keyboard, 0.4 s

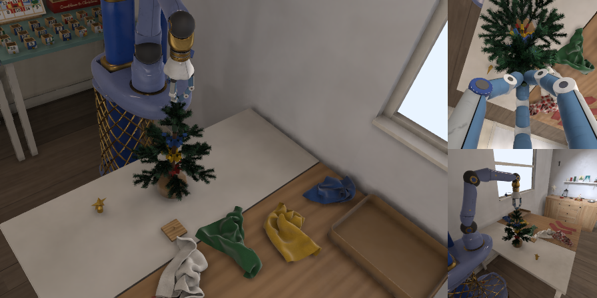R -56 756 1025, -1 100 1, 66 1 -75, 2, tips 0 -7 146, 9 5 146, -8 5 146. Base. Camera 1211, 9 68 72, 99 -13 0

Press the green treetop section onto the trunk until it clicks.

> a3 f14 z23 thumb 1 8 -6 index -11 -6 -14 middle 11 -7 -13
